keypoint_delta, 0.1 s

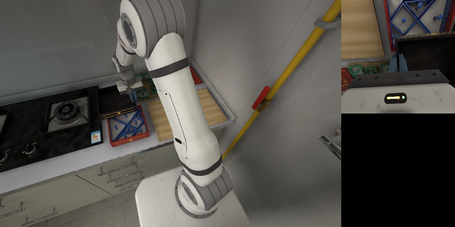R -189 590 534, 1 100 1, -94 1 -33, 6. Base. Camera 687, 0 80 60, 100 0 0

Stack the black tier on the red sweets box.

R519499450493501497503500500 B500500500
